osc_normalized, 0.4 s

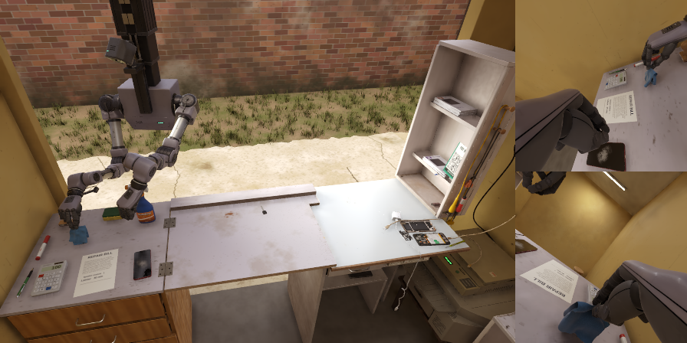R 678 -186 114, 51 10 -85, 84 15 52, 0, tips 14 38 125, 21 51 126, 5 50 127, -12 43 56, -28 40 51. L 701 97 211, 0 0 -100, -75 66 0, 0, tips 14 -43 124, 21 -53 126, 5 -51 125, -12 -41 60, -27 -39 55. Base. Camera 1619 662 1086, -82 -3 -57, -4 100 0

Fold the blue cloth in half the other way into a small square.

[0.018, 0.017, -0.003, 0.007, -0.081, 0.004, 1.00, 0.000, 0.000, 0.000, 0.000, 0.000, 0.000, 0.000, 0.000, 0.000, 0.000, 0.000, 0.000, 0.000, 0.000, 0.000, 0.000, 0.000, 0.000, 0.000, 0.000, 0.000, 1.00, 0.000, 0.000, 0.000, 0.000, 0.000, 0.000, 0.000, 0.000, 0.000, 0.000, 0.000, 0.000, 0.000, 0.000, 0.000, 0.000, 0.000, 0.000]
